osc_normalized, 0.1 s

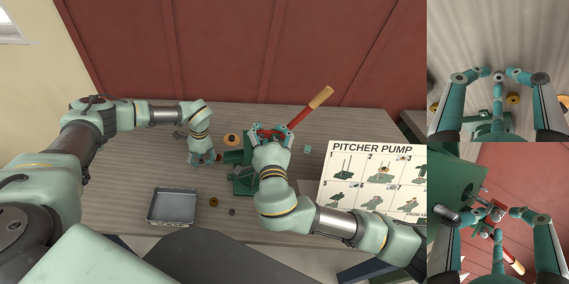R 534 80 253, 94 33 -12, 11 4 99, 46, tips 0 -31 147, 27 16 147, -27 16 147. L 519 296 15, 0 0 -100, 76 65 0, 34, tips 0 25 147, 21 -12 147, -22 -13 147. Base. Head 26 48. Camera 97 36 674, 60 29 -75, 44 -90 0

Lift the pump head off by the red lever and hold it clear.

[0.000, 0.000, 0.000, 0.000, 0.000, 0.000, 0.35, 0.000, 0.000, 0.000, 0.000, 0.000, 0.000, 0.000, 0.000, 0.000, 0.000, 0.000, 0.000, 0.000, 0.000, 0.000, 0.49, 0.000, 0.000, 0.000, 0.000, 0.000, 0.000, 0.000, 0.000, 0.000, 0.000, 0.000, 0.000, 0.000, 0.000]
